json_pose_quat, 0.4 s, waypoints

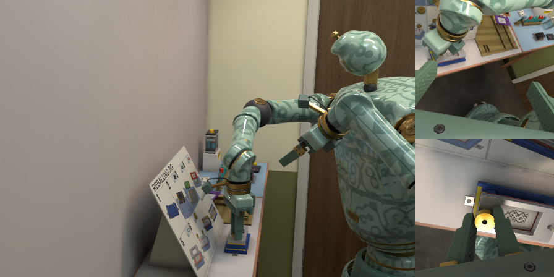R 558 74 765, 0 0 -100, 6 -100 0, 22. L 438 181 1025, 24 -76 -60, -79 -52 34, 110. Camera 911 1239 1307, -22 -95 -22, -98 22 2
{"right": {"position": [0.558, 0.074, 0.765], "rotation": [0.000, 1.000, 0.029, 0.000], "gripper": 0.022}, "left": {"position": [0.438, 0.181, 1.025], "rotation": [0.336, 0.819, -0.360, 0.295], "gripper": 0.110}}

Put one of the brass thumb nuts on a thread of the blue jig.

{"right": {"position": [0.559, 0.074, 0.765], "rotation": [-0.002, 0.948, -0.318, 0.000], "gripper": 0.018}}
